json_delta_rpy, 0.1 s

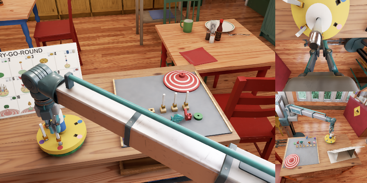R 725 -565 998, 0 -1 -100, -100 1 0, 8. Base. Camera 526 73 1649, -13 -77 -63, -98 18 -1

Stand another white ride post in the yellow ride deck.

{"arm": {"position": {"x": -0.1, "y": 0.0, "z": -2.7}, "grip": 0.00}}
